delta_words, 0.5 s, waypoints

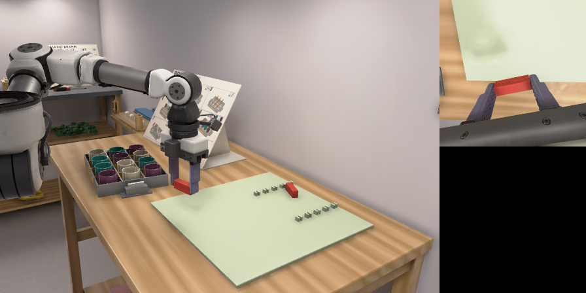R -73 369 803, 0 100 0, 74 0 -67, 55. Base. Camera 467, 1 32 95, 100 -3 0

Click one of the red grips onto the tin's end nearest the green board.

R left 72 up 7 away 68 ccw 33 close 8
